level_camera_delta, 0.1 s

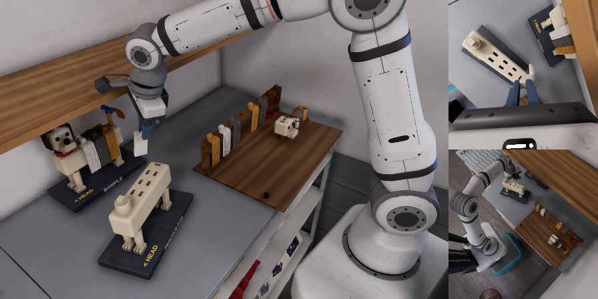R -197 414 634, -23 96 18, -46 -27 85, 13. Base. Camera 699, -1 60 80, 100 2 0

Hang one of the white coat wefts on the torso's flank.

R482509481500481496487 B500500500
